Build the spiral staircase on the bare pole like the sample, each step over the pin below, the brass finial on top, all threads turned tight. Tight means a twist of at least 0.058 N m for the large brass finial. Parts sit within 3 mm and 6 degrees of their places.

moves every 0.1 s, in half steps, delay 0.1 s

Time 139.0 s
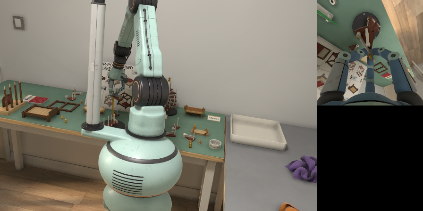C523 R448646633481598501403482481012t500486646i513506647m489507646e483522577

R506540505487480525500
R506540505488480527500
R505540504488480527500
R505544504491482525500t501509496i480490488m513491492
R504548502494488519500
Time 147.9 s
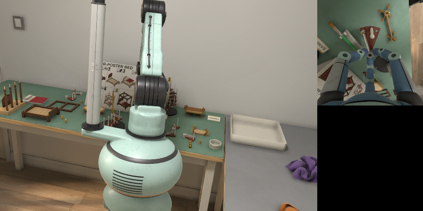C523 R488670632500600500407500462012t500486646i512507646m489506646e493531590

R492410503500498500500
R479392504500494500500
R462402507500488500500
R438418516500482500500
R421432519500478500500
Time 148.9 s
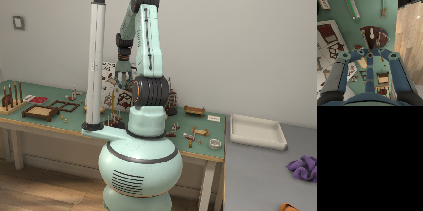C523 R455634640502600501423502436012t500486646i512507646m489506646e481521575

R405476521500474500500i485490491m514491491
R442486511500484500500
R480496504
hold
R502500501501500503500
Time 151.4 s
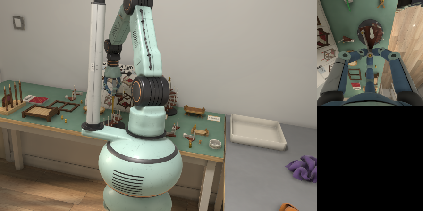C523 R448645633500600498433498426012t500486646i513507646m489506646e477524579

R504534506473490521500
R504536506472488523500
R504538506472490523500
R504538506471490524500
R504540506474492523500t500510496m515492492
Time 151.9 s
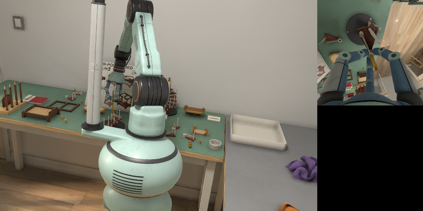C523 R448654634482595473444468424011t500488644i514508647m489506646e480536593

R503544503482502516500
R503546499492516507500
R503544497497528503500t500507497i483487489m516492491
R502538496499532502500
R501524498500522500500
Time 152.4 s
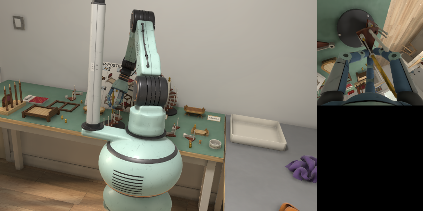C523 R449665634468589466440454435011t500489644i514508648m489507647e483544600

Ri482488488m516493490
hold
hold
R501510498500508500500t501504498i484490490m512494492
R502518496500514500500t501502499i486492491m510496494
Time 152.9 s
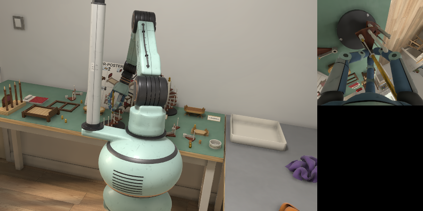C523 R449667634466589469435454440011t500489644i515508648m490507647e484545601

R499516497t501500500i487493492m509497495
R499512497500504500500t501499501i488493494m508497496
R499512497t501499501i489493494m507498497
R501510498t501500501i489494495m506498497
R500506500i490495495m506499497
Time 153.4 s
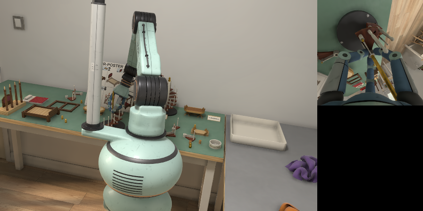C523 R449671634464589471431454444013t500487645i515508647m489507646e484546601

hold
Rm506499498
Ri491495496
Rt500501500i493496497m504499499
Rt500501500i498499499m501499499
Rt500499500i501500500m499500500
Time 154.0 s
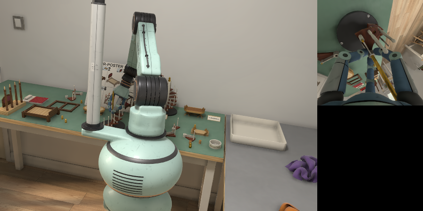C523 R449671634464589471431454444014t500486646i515509647m488508647e484546602

Rt500496500i503501500m497502500
Rt500496500i503501500
hold
Rt500498500i500501499m497501499
Rm498501500
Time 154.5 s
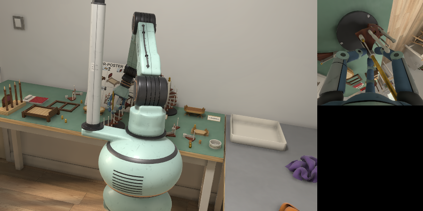C523 R449672634464589471431454444022t500482646i517511647m484510646e484546602

R500498500t500498501i499500500
R502486501
R504472502t500498500i501500500m498500500
R506458505
R511450509t500496500i503501500m496502500
R516442514i503501500
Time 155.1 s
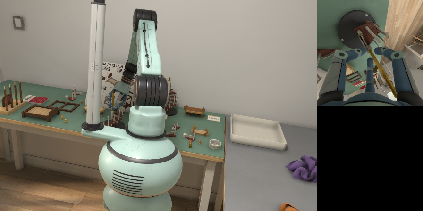C523 R450663635464589472431454444027t500479646i518511647m482510646e485541598

R525442513501500498500m498501500
R555458499517506488500
R587476482534512478500
R602484474540516474500
R603486472538516475500
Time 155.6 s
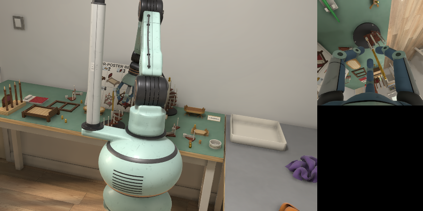C523 R468653634475596493422475442031t500476647i520512647m480512647e492526584

R601488475535516476500
R603488476532516477500
R604488474529516480500
R604488474525514483500
R605488477519514487500
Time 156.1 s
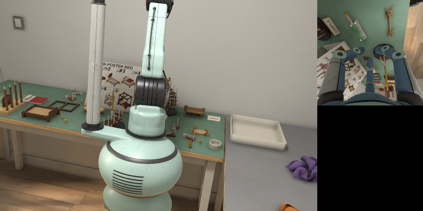C523 R497649628494597523413506452031t500476647i520512647m480512647e500515567

R604490479512514488500
R607490478504514491500
R607490478495512496500
R608490481485512500500
R608494481477512503500
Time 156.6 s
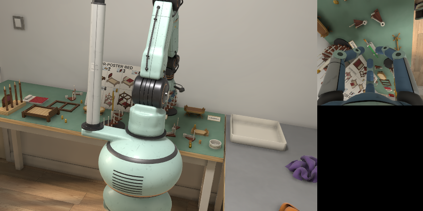C523 R525646622502597524408511463031t500476647i520512647m480512647e508513561

R605510482472512503500
R598528483471512502500
R581558486475510502500
R559584491482506501500
R532600497489504500500
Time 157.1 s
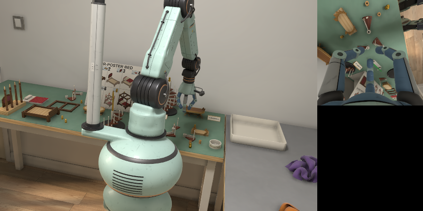C523 R548657616499600502405500470031t500476647i520512647m480512647e522523574

R514598498
R503560499
R500518500
hold
hold
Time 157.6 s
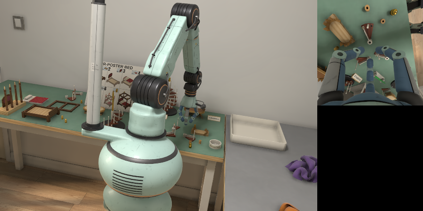C523 R550671616500600500404500471031t500476647i520512647m480512647e528531582

R501524503
R501550503498498499500
R499560502
R500556500
R500550500
